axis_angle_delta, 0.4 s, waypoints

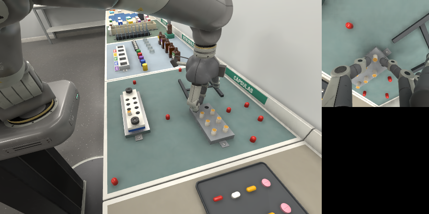R 587 -92 51, 0 0 -100, 74 68 0, 22, tips 0 -24 176, 30 125 157, 0 21 178, -30 121 160. Base. Camera 361 -472 407, 18 74 -65, 96 -28 -6

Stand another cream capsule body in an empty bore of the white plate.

position: -0.1 0.1 -0.5; rotation: -0.12 -0.99 -0.02 0.3; gripper: 2.1; thumb: 0.0 0.1 0.0; index: 0.0 -0.1 0.0; middle: 0.0 -0.2 0.0; ring: 0.0 0.4 -0.4
base: 0.0 0.0 0.0
